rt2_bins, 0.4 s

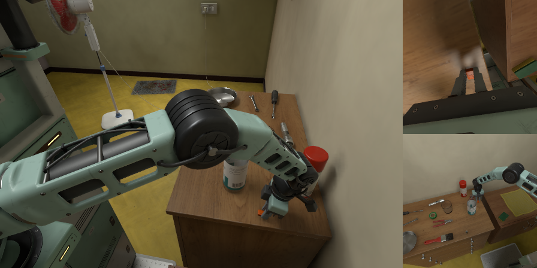R 718 217 19, -21 2 -98, -12 -99 1, 18. Camera 607 -199 679, -16 75 -64, 98 19 -3

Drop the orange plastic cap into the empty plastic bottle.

0 123 123 169 133 119 133 222
